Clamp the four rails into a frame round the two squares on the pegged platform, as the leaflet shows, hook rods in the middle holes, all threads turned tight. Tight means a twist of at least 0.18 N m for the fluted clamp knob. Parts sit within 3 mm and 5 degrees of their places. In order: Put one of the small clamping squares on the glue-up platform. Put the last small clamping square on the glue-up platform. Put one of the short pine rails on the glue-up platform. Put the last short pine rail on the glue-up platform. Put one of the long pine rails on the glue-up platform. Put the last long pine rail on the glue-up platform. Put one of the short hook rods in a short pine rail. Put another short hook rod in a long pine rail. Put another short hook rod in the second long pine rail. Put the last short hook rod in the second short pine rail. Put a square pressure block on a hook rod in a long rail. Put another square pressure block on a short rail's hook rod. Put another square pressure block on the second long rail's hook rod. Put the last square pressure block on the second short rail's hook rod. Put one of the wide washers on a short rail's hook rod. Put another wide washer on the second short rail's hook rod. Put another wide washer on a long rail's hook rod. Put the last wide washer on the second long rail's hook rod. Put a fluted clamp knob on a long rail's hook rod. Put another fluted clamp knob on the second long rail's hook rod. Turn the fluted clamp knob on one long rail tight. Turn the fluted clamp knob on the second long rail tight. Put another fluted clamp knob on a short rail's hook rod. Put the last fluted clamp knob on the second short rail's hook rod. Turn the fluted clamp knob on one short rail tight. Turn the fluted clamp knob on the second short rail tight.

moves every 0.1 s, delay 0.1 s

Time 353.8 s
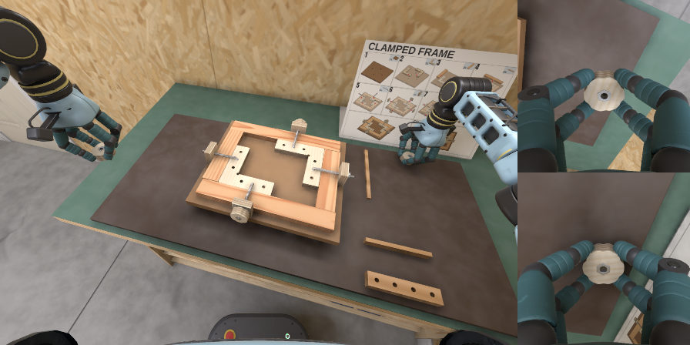C552 R615620362500600500499500600017t519483630i519517630m481516630r481483631e603561285 L414580329502600500400502490018t519517630i519483630m481484630r481517630e379552266 E500552

R456473482500501511500 L518511509496461489500
R448471480500501513500 L519512509494459488500
R443470479500502514500 L519512509493458488500
R441471478499501515500 L519512510491458488500t499493497i501511496m501512495r501486494
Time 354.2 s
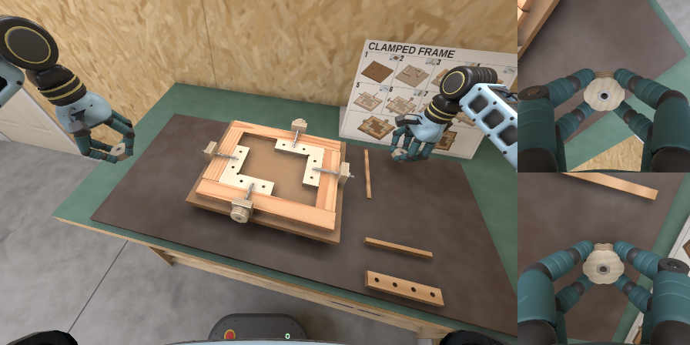C552 R600611357488599501500499600017t519483630i519517630m481516630r481483631e609560279 L421584333516599499418513444018t519517630i519483630m481484630r481517630e380554268 E500552

R441471477499501515500 L519512510489459488500i501511496m501512495r501486494e504505505
R442471477499501515500 L519512510488460488500i501511496m501512495r501486494
R445472479499501515500 L518511509488462489500i501512496m501512496r501487495
R451475481499501513500e503498496 L516510508488466491500i501512496m501512495r501487495
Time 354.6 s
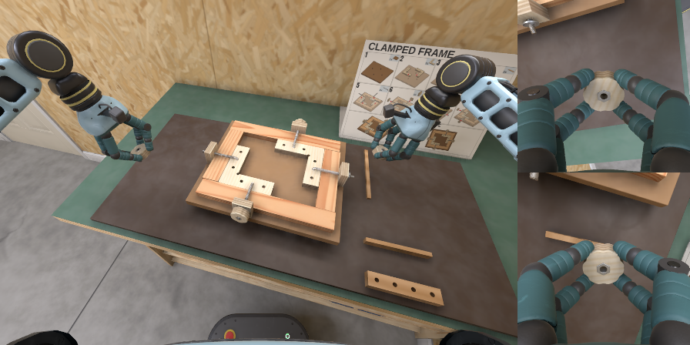C552 R579601349472596501501499600017t519483630i519517630m481516630r481483631e613560274 L428589337531595498458512410018t518517629i519483630m481484630r481517630e382557270 E500552

R461480485499501511500 L513508506490473493500i501512496m501512495r501487495
R472486489500501508500 L509505504493481495500i501512496m501512495r501487495
R483492493500500505500 L505503502496489497500i501512496m501512495r501487495
R492496496500500503500 Li501512496m501513495r501487495
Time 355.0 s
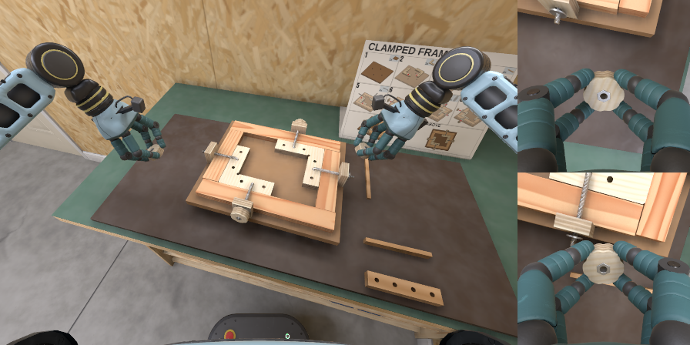C552 R564593344460592501503500600017t519483630i519517630m481516630r481483631e614560273 L433592340540592499493502400018t518517629i519483630m481484630r481517630e383559271 E500552

Li501512496m501513495r501487495
Li501512496m501513495r501487495
Li501512496m501512495r501487495
Li501512496m501512495r501487495
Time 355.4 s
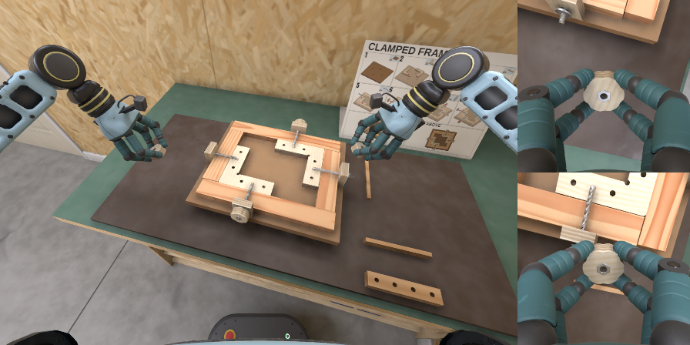C552 R562592343458591501503500600017t519483630i519517630m481516630r481483631e614560273 L434592340541591499497500400018t518517629i519483630m481484630r481517630e383559271 E500552

Li501512496m501513495r501487495 B500503495
Li501512496m501513495r501487495 B502511482
Li501512496m501513495r501487495 B504521463
L498501500500500499500i501512496m501513495r501487495 B506530448
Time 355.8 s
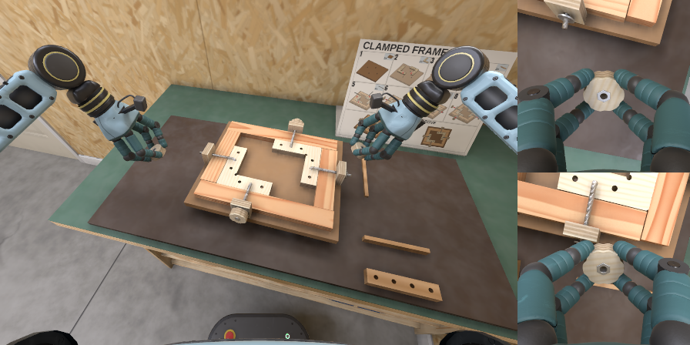C552 R562593343457590501503500600017t519483630i519517630m481516630r481483631e613560275 L433592341541591499497501400018t518517629i519483630m481484630r481517630e382559270 E500552

L497501500i501512495m501513495r501487495 B507535441
Li501512495m501513495r501487495 B507534442
Li501512495m501513495r501487495 B506529450
Li501512496m501513495r501487495 B504520465
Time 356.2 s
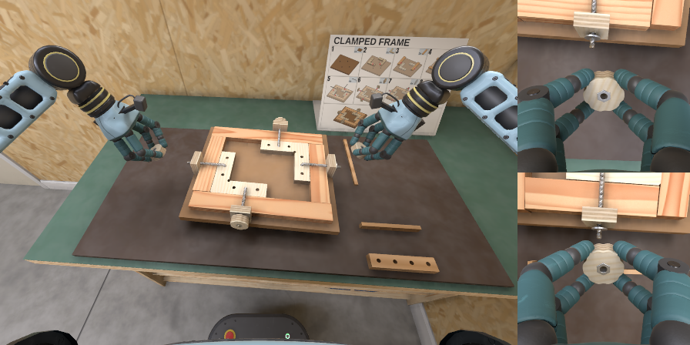C552 R563592343458591501503500600017t519483630i519517630m481516630r481483631e615560275 L434593341542591499497500400017t518517629i519483630m481484630r481517630e385559269 E500552

Li501512496m501513495r501487495 B502509484
Li501512496m501513495r501487495
Li501512496m501513495r501487495
Li501512496m501513495r501487495
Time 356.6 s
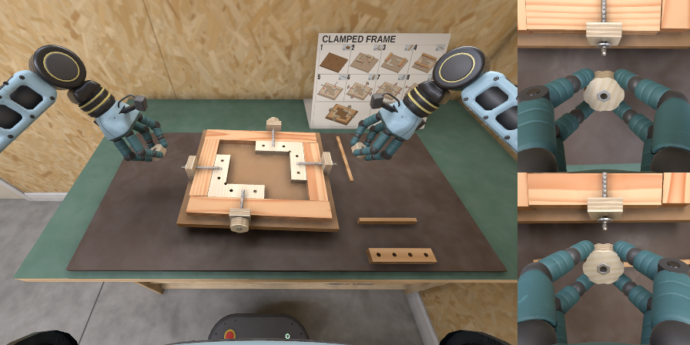C552 R563592343457591501503500600017t519483630i519517630m481516630r481483631e614560273 L434592340542591499497500400018t518517629i519483630m481484630r481517630e383559271 E500552

Li501512496m501513495r501487495
Li501512496m501513495r501487495
Li501512496m501513495r501487495
Li501512495m501513495r501487495
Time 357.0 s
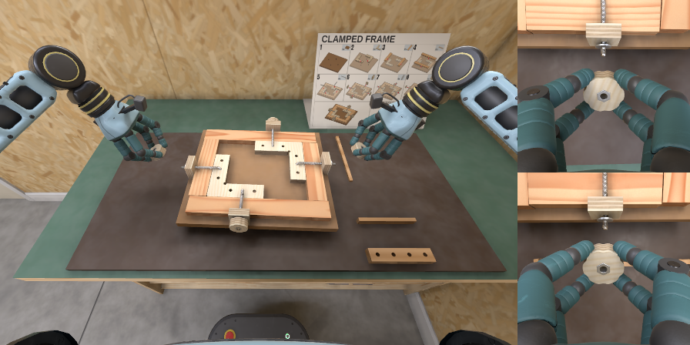C552 R562592343458591501503500600017t519483630i519517630m481516630r481483631e614560273 L434592341542591499497500400018t518517629i519483630m481484630r481517630e383559271 E500552

Li501512495m501513495r501487495
Li501512495m501513495r501487495
Li501512496m501513495r501487495
Li501512496m501513495r501487495
Li501512496m501513495r501487495
R500501499500500504500 L501501499500500496500i501512496m501513495r501487495
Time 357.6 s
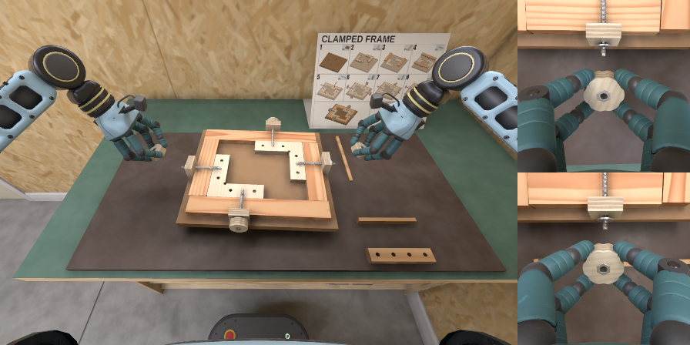C552 R562592343458591501503500600017t519483630i519517630m481516630r481483631e614560273 L434592341542591499497500400018t518517629i519483630m481484630r481517630e383559271 E500552

R499504499500500508500 L501504499500500492500i501512496m501513495r501487495
R498509499501500517500t499508497i501487496m501487496r501515494 L501508499499500483500t500494498i501512496m501513495r501487495
R497513499501500526500 L502513499499500474500i501512495m501513495r501487495
R497518499502501535500 L503518499499500464500i501512495m501513495r501487495
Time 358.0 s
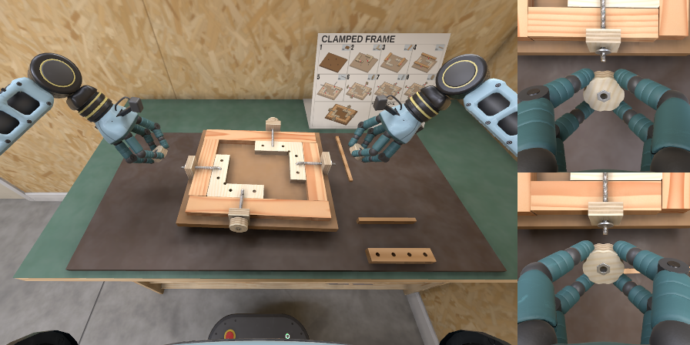C552 R561594343446584501502500600017t519483630i519517630m481516630r481484631e615561271 L435594341554584498497500400018t519517629i519483630m481484630r481517630e383561270 E500552

R496522499502501542500i501487495m501486495r501514494 L505522499499500458500i501512495m501513495r501487495
R496524500502501545500 L505524499498500455500i501512496m501513495r501487495
R495525501502501546500 L505525500498500454500i501512496m501513495r501487495
R495524501502501543500 L505524500498500457500i501512496m501513495r501487495
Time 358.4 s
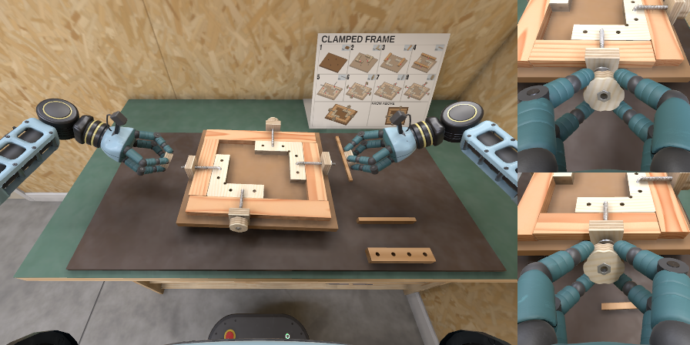C552 R559601343412548502503500600017t519484630i519517631m481516631r481484630e615569266 L437601341588548497496500400018t519517629i519483630m481484630r481517630e383569266 E500552

R495522500502501538500 L505522499499500462500i501512496m501513495r501487495
R495516499502501529500 L505516499499500472500i501512496m501513495r501487495
R496510498501501519500 L504511498500500481500i501512495m501513495r501487495
R497505498501500510500 L503505498500500490500i501512495m501513495r501487495
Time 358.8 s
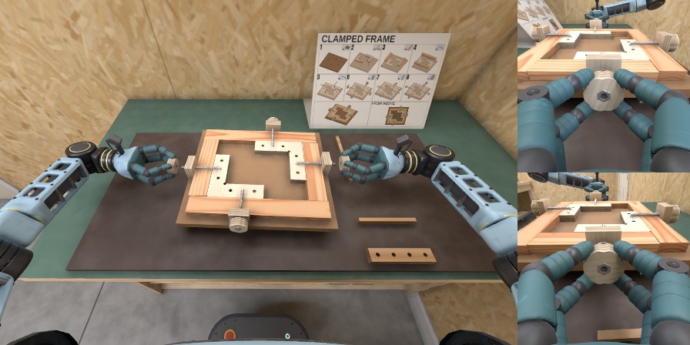C552 R557607343400506504504500600017t519484630i519517631m481516631r481484630e607583267 L439607341600506496496500400018t519517629i519483630m481484630r481517630e392582268 E500552

Li501512495m501513495r501487495
Li501512496m501513495r501487495
Li501512496m501513495r501487495
Li501512496m501513495r501487495
Li501512496m501513495r501487495
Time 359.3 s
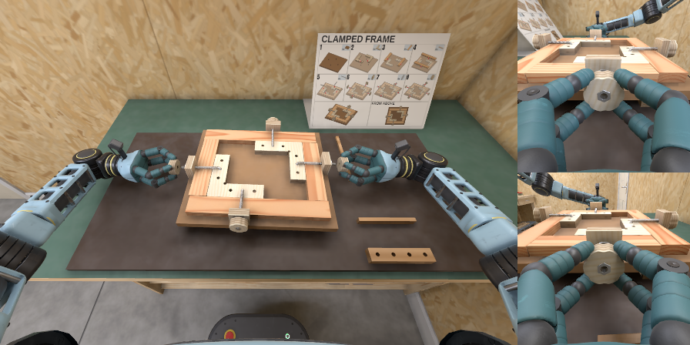C552 R557608344400500504504500600017t519484630i519517631m481516631r481484630e604586268 L439608341600500496496500400018t519517629i519483630m481484630r481517630e395585270 E500552

R499499499e496504501 L501499499i501512496m501513495r501487495
R497498499499500500500e495506501 L503499499i501512495m501513495r501487495
R495498499e495506501 L505498499i501512495m501513495r501487495
R494498499e496505502 L506499499i501512495m501513495r501487495
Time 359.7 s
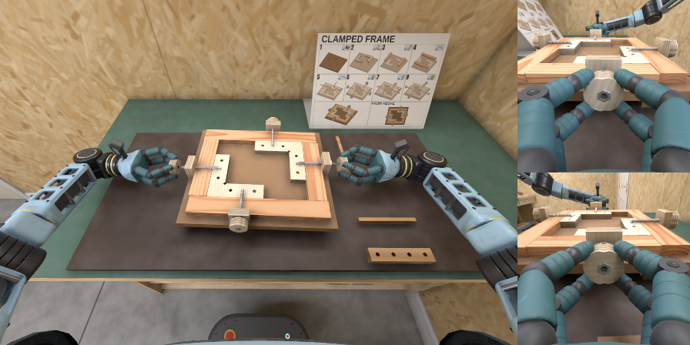C552 R556608344400500504504500600017t519484630i519517631m481516631r481484630e604587268 L440608341600500496496500400018t519517629i519483630m481484630r481517630e395585270 E500552

R494500499500499500500 L506499499i502512496m502513495r502487495
R494499499 L506499499i502512496m502513495r502487495
R494499499 L506499499i502512496m502513495r502487495e504505499
R494499499i501486495m501485494r501513495 L506499499i502512496m502513495r502487495e505506499
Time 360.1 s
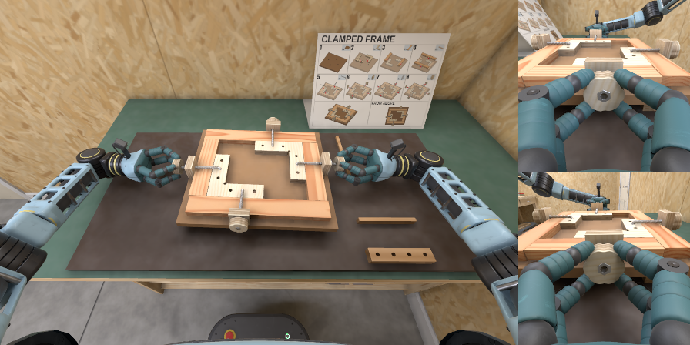C552 R554608344400500503503500600017t519484630i519517631m481516631r481484630e602588268 L442608341600500496496500400018t519517629i519483630m481484630r481517630e395585270 E500552

R494499499 L506499499i502512496m502513495r502487495
R494499499 L507499499i502512496m502513495r502487495
R494500499 L506499499i502512495m502513495r502487495
R495500499 L505499499i502512495m502513495r502487495
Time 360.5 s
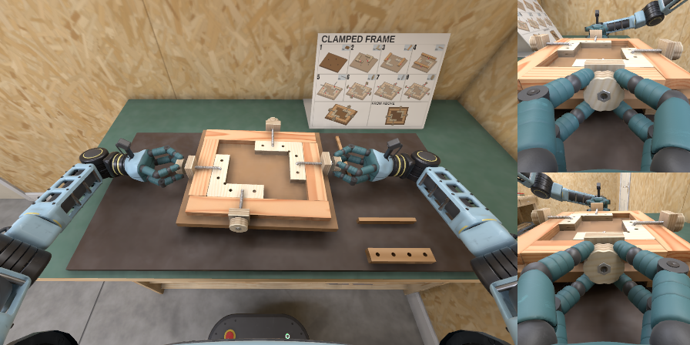C552 R552608344400500503503501600017t519484630i519517631m481516631r481484630e602589268 L444608341600500496496500400018t519517629i519483630m481484630r481517630e396587269 E500552

R496499498 L503499499i502512495m502513495r502487495
R498499498 Li502512496m502513495r502487495
Li502512496m502513495r502487495
Li502512496m502513495r502487495
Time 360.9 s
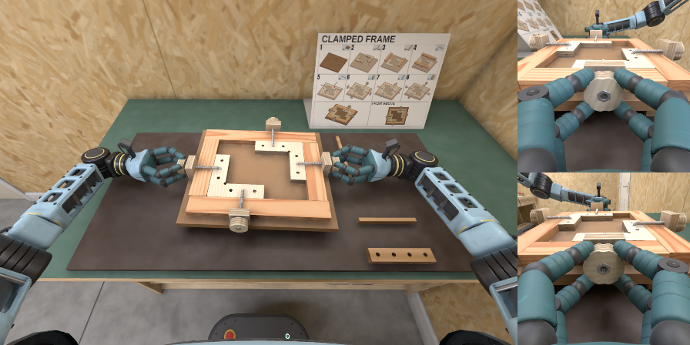C552 R551608344400500503503501600017t519483630i519517631m481516631r481484630e602589267 L445608341600500496496500400017t519517629i519483630m481484630r481517630e396587269 E500552

Li502512496m502513495r502487495
R500499499497500500500i501487495m501486495r501513495 L501499499502500500500i502512496m502512495r502488495
R499499499478500501500t500507498i501488495m501487495r501512495 L501499499522500499500t499495499i502511497m502511496r502489496
R499499499455500502500t500506498i501488496m501488495r501511496e499500501 L501499499545500498500i502510497m502511496r502489496
R499499498438500503500i501489496m501488495r501511496 L500500499563500497500i502510497m502510497r502489497
R499499498431500503500i501490496m501489496r501511496e498502501 L501500499569500497500i502509497m502510497r502489497
